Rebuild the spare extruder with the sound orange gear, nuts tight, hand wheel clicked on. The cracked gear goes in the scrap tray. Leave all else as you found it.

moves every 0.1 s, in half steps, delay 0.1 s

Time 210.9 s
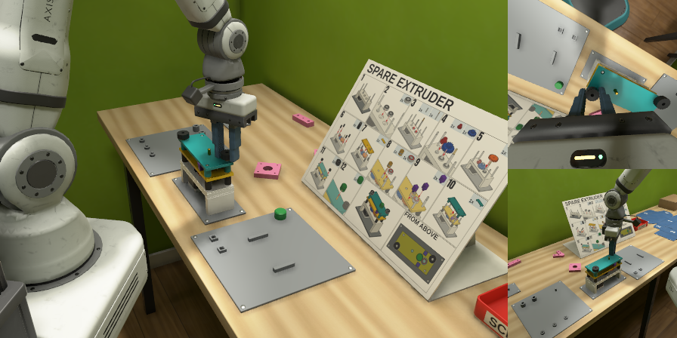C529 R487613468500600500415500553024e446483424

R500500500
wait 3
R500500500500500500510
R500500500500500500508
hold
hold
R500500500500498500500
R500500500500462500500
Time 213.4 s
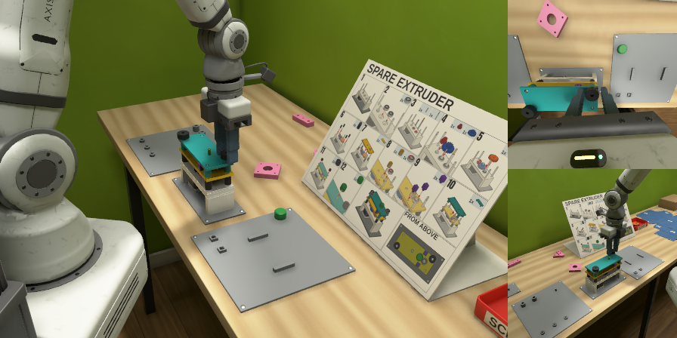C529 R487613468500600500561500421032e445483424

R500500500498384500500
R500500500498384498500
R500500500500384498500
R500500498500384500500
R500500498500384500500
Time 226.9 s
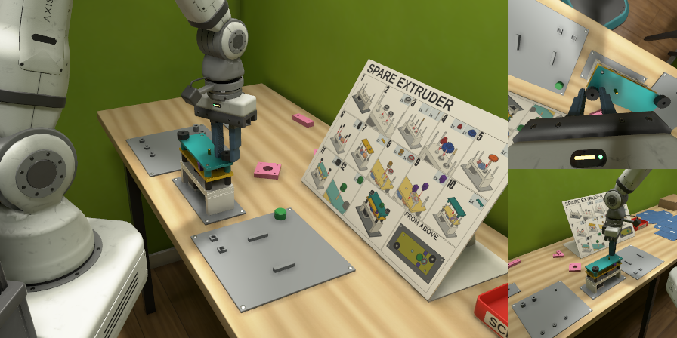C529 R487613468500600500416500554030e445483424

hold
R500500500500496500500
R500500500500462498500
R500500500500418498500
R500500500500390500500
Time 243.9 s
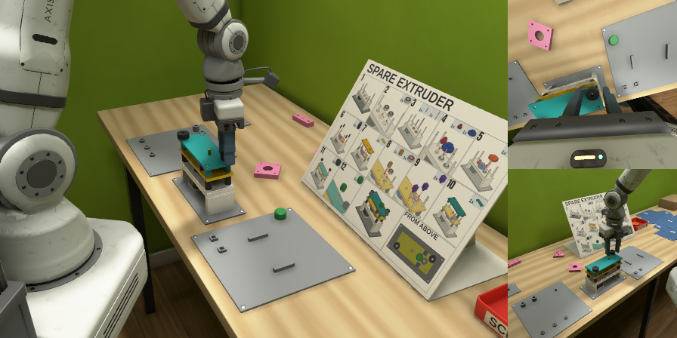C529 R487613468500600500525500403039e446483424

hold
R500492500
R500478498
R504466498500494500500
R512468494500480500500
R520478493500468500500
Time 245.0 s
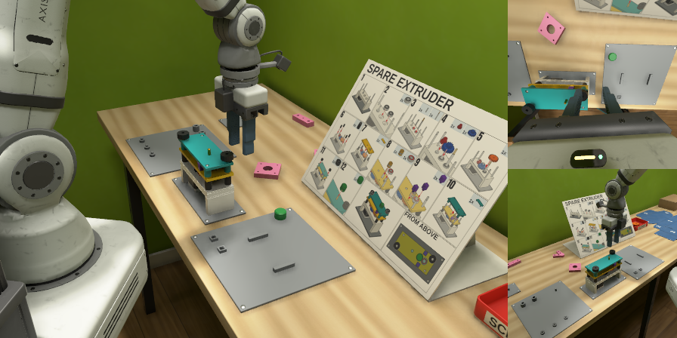C529 R495607465499600500558501419039e445482421

R533500487500462498500
R532500489498462500500
R532504489498462500500
R532506489500462498500
R531508487500462498500
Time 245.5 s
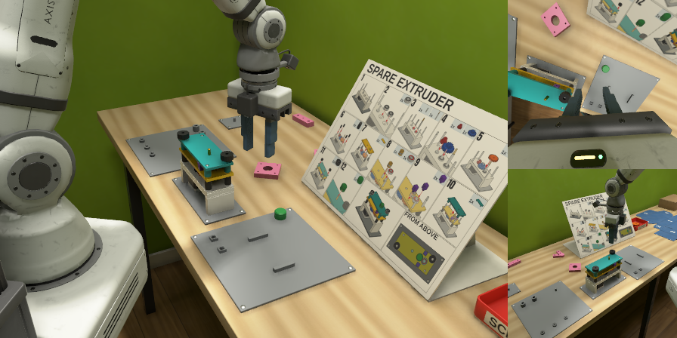C529 R503607462500600500582500443039e450484421

R528512489500462500500
R526518491500462500500
R524522493500462500500
R520526491500462500500
R518528493500462498500
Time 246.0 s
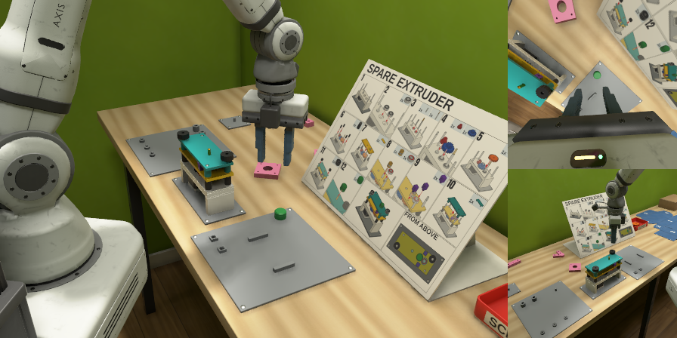C529 R510612459499600500597501475039e456486423

R512530496500462498500
R508532498498462500500
R506534498498462500500
R504534498500462500500
R502532498500462500500
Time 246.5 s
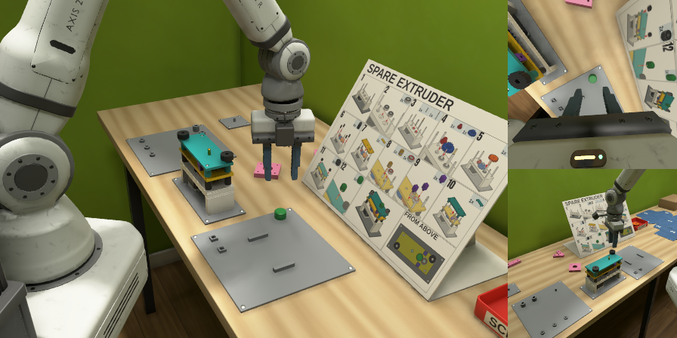C529 R513620458500600500600500510039e462489426

R500532498500462498500
R500534500500464498500
R498534500500466500500
R500536500500472500500
R502538500500484500500
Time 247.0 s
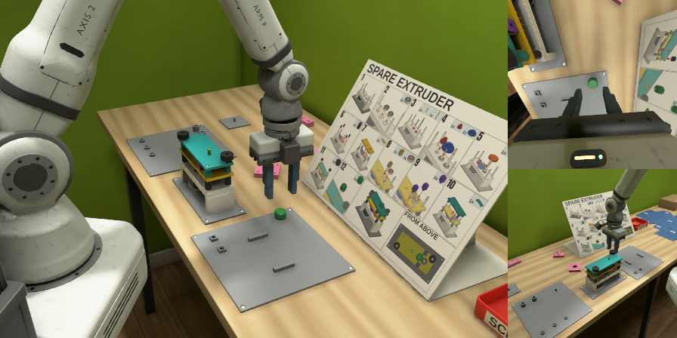C529 R513629458500600500591500541039e468493429

R500534500
R500520500
hold
R500498500
hold
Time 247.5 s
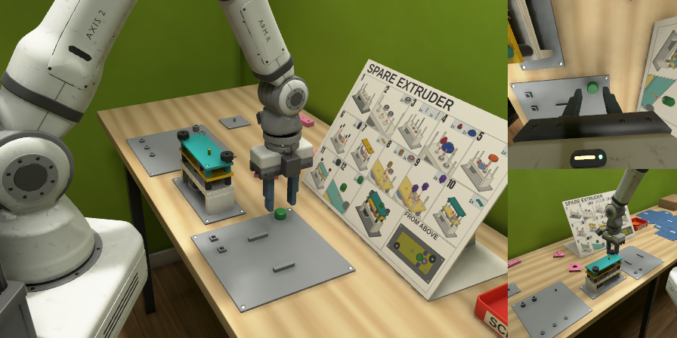C529 R513635458500600500589500545039e472497432

hold
R500512500
R500524500
R500532500
R500528500
R500516500
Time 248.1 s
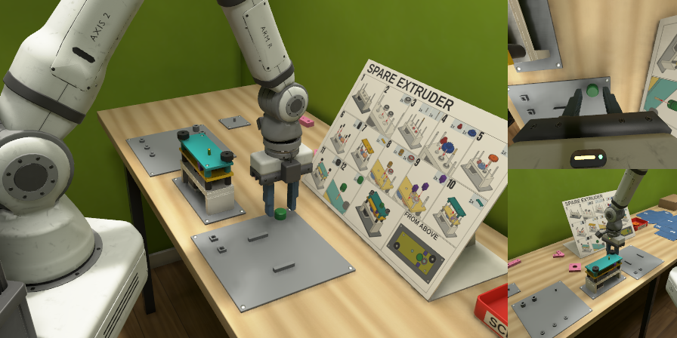C529 R513639458500600500589500545039e474499433

R500506500
hold
R500500500500500500461
hold
hold
R500498500
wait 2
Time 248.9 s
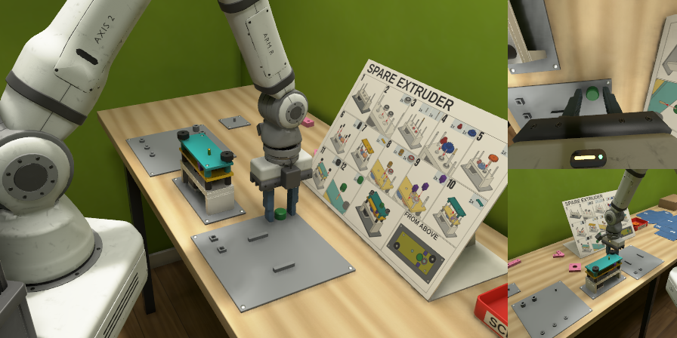C529 R513641458500600500589500545039e476500434

hold
hold
hold
hold
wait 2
R500478500
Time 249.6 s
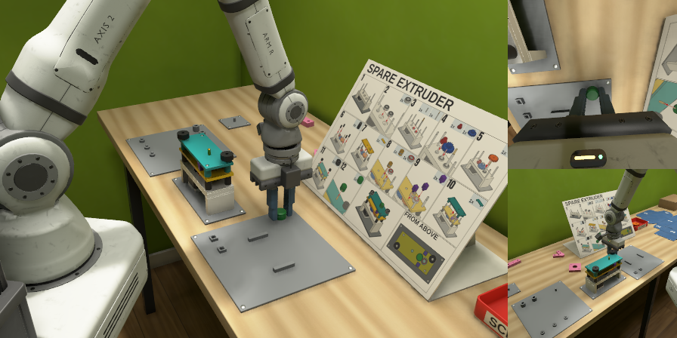C529 R513641458500600500589500545023e476500434

R500452500
R500424498
R498406500
R496396502
R486396505
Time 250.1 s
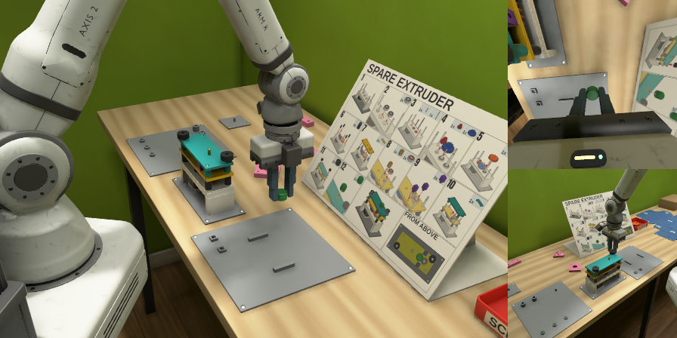C529 R513627458500600500589500545023e467492429

R467412515
R445432526
R423460535
R408480540
R402494544
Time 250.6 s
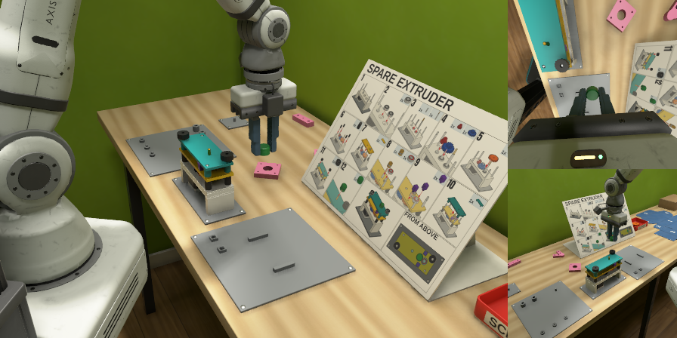C529 R502606463500600499589500545023e449483421

R404500544
R417502537
R435506530502500502500
R461516519
R482524509
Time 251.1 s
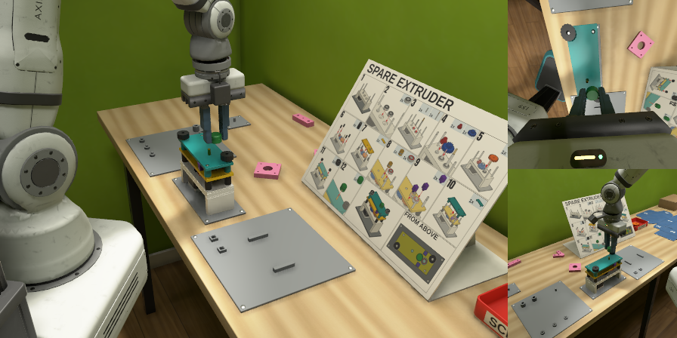C529 R480606473500600500589500545023e439481422

hold
R498506500
hold
hold
hold
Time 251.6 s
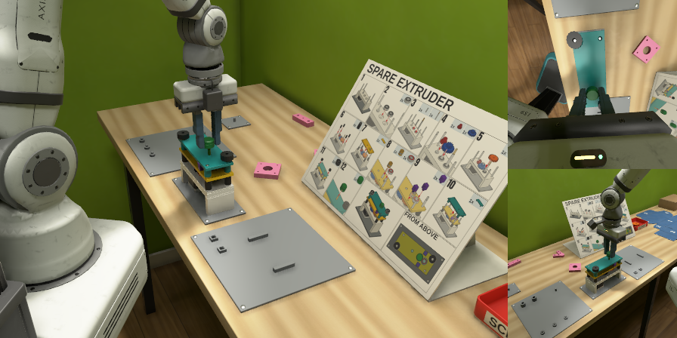C529 R478609474500600500589500545023e440482424

R502504500
R502510500
R502512500
R500512500
R500510500
R500510500
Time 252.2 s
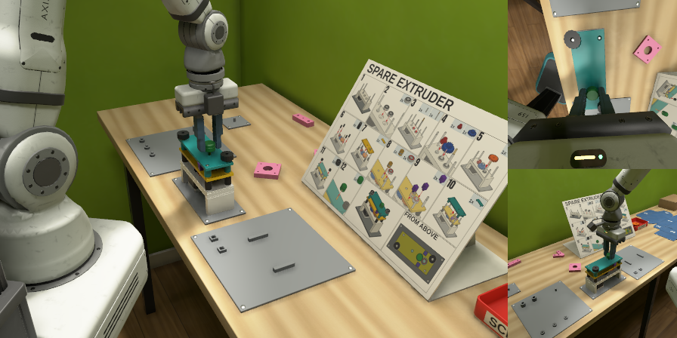C529 R478611474500600500589500545023e441482425

R500512500
R500512500
R500516500
R498520500
R500520500
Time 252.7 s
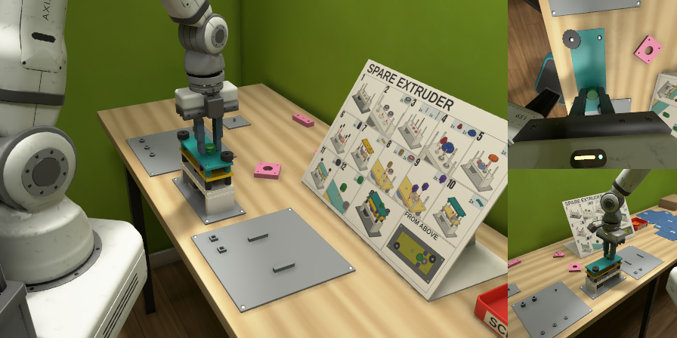C529 R478613474500600500589500545023e442483426

hold
hold
R500514498
R500508498
R500504500
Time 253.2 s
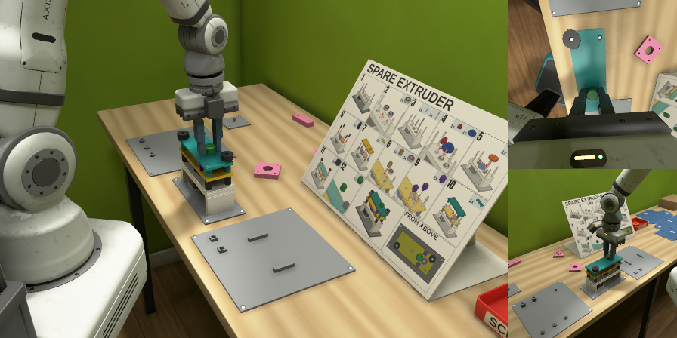C529 R478613474500600500589500545023e442483426

R500500500
R500498500
hold
R500496500
hold
hold
R500500500
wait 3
R500500500500500500515
hold
hold
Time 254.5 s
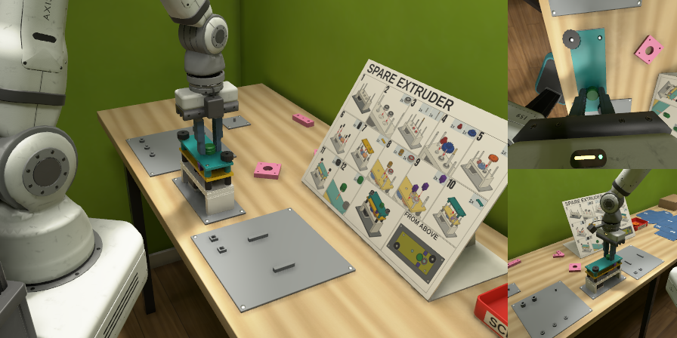C529 R478613474500600500589500545023e442483426

hold
hold
hold
R500490498
R500466498
R496440498500500500540
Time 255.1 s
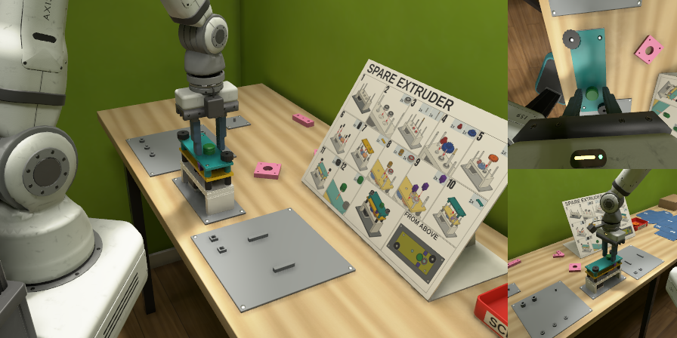C529 R478612474500600500589500545038e442483426

R490418496500500500540
R478412489500500500540
R463416481500500500540
R453430476500500500540
R455450476500500500540
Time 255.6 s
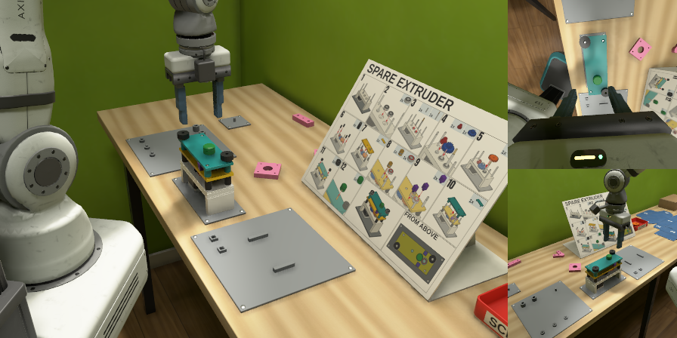C529 R474593472500600500589500545064e430478411

R467470483500500500537
R484486491
hold
hold
hold
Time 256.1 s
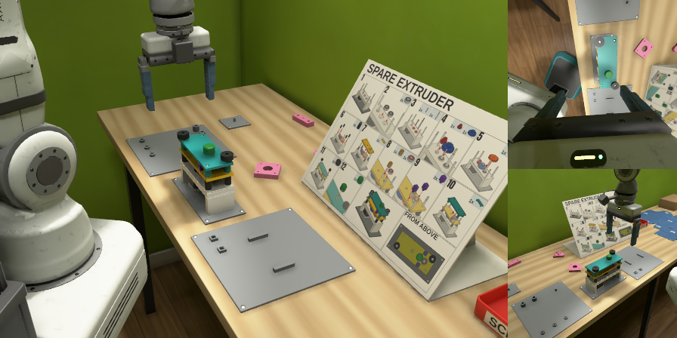C529 R467585468501600500589499545109e423477402

hold
hold
hold
hold
hold
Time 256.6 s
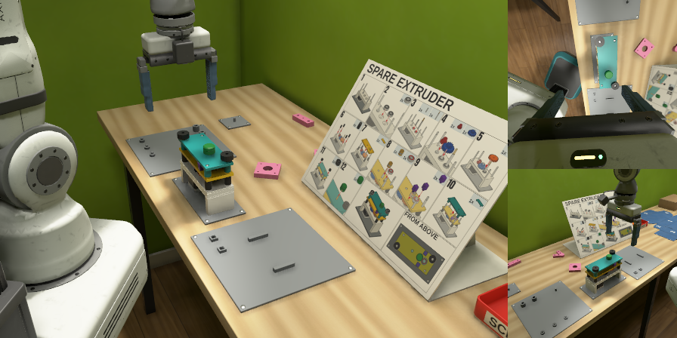C529 R467585468500600500589500545110e424477402

hold
hold
hold
hold
hold
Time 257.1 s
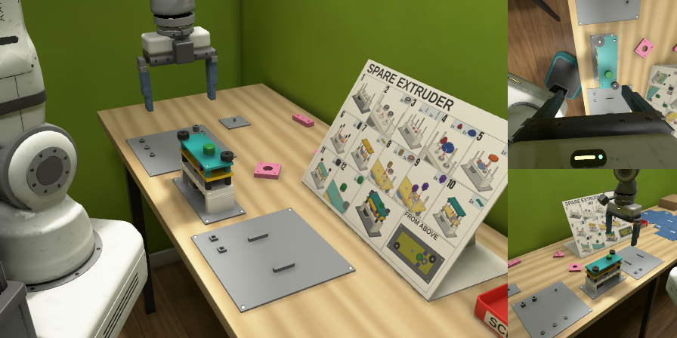C529 R467585468500600500589500545110e424477402

done
